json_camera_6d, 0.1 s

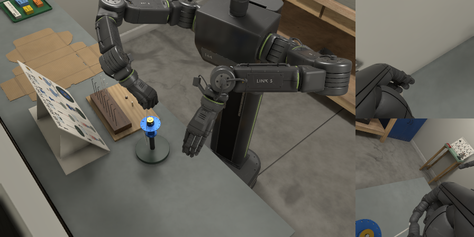R -101 -42 1164, -1 65 76, 92 30 -25, 0, tips 12 32 90, 17 41 91, 6 37 57, -9 35 50, -18 34 46. L 52 62 1012, 0 65 76, 59 -61 52, 81, tips 13 10 103, 18 -89 104, 3 -90 105, -11 -90 102, -24 -88 86. Base. Camera 1155, 0 -65 -76
{"right": {"position": [-0.101, -0.042, 1.164], "rotation": [0.386, -0.700, 0.601, 0.922, 0.298, -0.246], "gripper": 0.000, "thumb": [0.012, 0.032, 0.090], "index": [0.017, 0.041, 0.091], "middle": [0.006, 0.037, 0.057], "ring": [-0.009, 0.035, 0.050], "little": [-0.018, 0.034, 0.046]}, "left": {"position": [0.052, 0.062, 1.012], "rotation": [-0.804, -0.454, 0.385, 0.595, -0.610, 0.523], "gripper": 0.081, "thumb": [0.013, 0.010, 0.103], "index": [0.018, -0.089, 0.104], "middle": [0.003, -0.090, 0.105], "ring": [-0.011, -0.090, 0.102], "little": [-0.024, -0.088, 0.086]}, "base": [0.000, 0.000, 0.000]}

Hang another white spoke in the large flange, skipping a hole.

{"right": {"position": [-0.100, -0.038, 1.170], "rotation": [0.387, -0.701, 0.599, 0.922, 0.298, -0.246], "gripper": 0.000, "thumb": [0.017, 0.036, 0.088], "index": [0.017, 0.038, 0.089], "middle": [0.006, 0.037, 0.056], "ring": [-0.009, 0.035, 0.050], "little": [-0.017, 0.034, 0.046]}, "left": {"position": [0.052, 0.062, 1.011], "rotation": [-0.804, -0.454, 0.385, 0.595, -0.610, 0.523], "gripper": 0.081, "thumb": [0.013, 0.010, 0.103], "index": [0.018, -0.089, 0.104], "middle": [0.003, -0.090, 0.105], "ring": [-0.011, -0.090, 0.102], "little": [-0.024, -0.088, 0.086]}, "base": [0.000, 0.000, 0.000]}
